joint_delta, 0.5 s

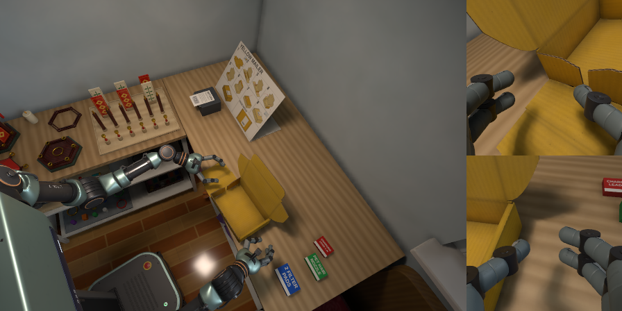R joints 6 2 101 13 -52 78, 635 -214 103, 82 16 -55, 18 -98 -1, 27, tips 0 -22 145, 12 22 147, -12 22 147. L joints 17 8 73 69 -51 -4, 662 143 82, 66 -65 -37, -75 -55 -37, 57, tips 0 37 145, 12 -36 146, -12 -37 146. Torso joints 737. Base. Camera 406 -283 1082, 31 40 -86, 83 -56 4

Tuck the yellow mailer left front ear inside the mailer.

R498501503501500501499t500500500i500500500m500500500 L498500504499499502501t500500500i500500500m500500500 B501501500
